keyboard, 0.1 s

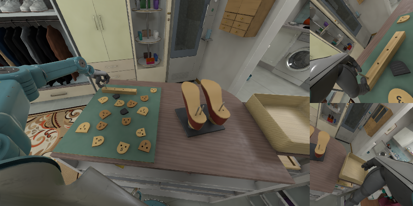R 500 108 71, 0 100 0, 45 0 89, 96, tips 15 -12 123, 21 106 124, 4 106 125. L -336 448 624, 0 100 0, -37 0 -93, 10, tips 18 -29 107, 18 -65 108, 6 -43 74. Base. Head 27 45. Camera 511, 0 70 71, 100 0 0

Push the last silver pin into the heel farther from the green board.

L> f1 x5 thumb 0 -3 0 index 0 3 0
